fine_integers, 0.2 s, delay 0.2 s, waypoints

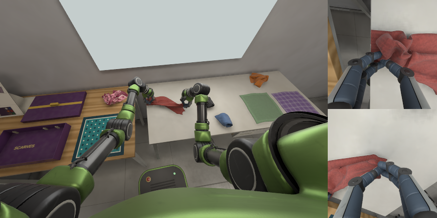R 562 -269 873, 0 0 -100, -78 -62 0, 0, tips 0 -5 145, 12 -2 145, -12 3 147. L 679 -1 820, 0 0 -100, -4 -100 0, 0, tips 0 3 146, 12 -9 148, -12 0 146. Base. Head -11 57. Camera 103 -14 1589, 53 -10 -84, -19 -98 0
56183,-26865,87263,-28282,13657,-39,0,0,-547,14463,1151,-155,14503,-1151,333,14658,67894,-149,82049,-31407,628,-62,0,0,317,14579,1152,-909,14756,-1152,34,14566,0,0,0,-1883,9955

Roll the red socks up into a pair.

56932,-27212,87863,-28240,13641,38,12,0,1824,13020,1151,-1804,13565,-1151,-1729,13574,67894,-149,84049,-31360,631,-13,0,0,-2311,12922,1152,1388,13587,-1152,1739,13569,-3,4,1,-1883,9955
